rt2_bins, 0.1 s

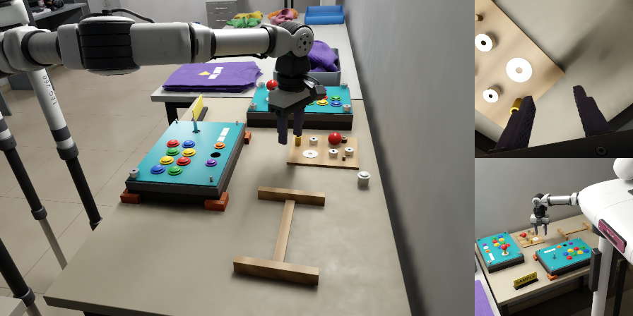R 835 187 74, -2 -1 -100, -42 -91 1, 46. Base. Camera 1004 -554 480, -33 78 -52, 93 35 -7

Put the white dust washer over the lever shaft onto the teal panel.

0 136 134 125 128 128 122 147 128 128 128
